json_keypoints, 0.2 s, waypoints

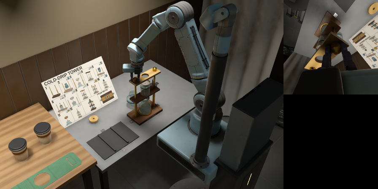R 491 60 308, 0 0 -100, 66 75 0, 24. Base. Camera -513 946 1285, 57 -52 -63, -67 -74 0
{"arm": {"points": [491.2, 59.8, 427.8, 476.9, 43.6, 307.8, 505.8, 76.4, 307.9]}, "base": [0.0, 0.0, 0.000]}

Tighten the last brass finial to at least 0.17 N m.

{"arm": {"points": [489.5, 61.1, 427.8, 482.4, 55.9, 307.7, 498.5, 68.1, 307.9]}, "base": [0.0, 0.1, 0.000]}
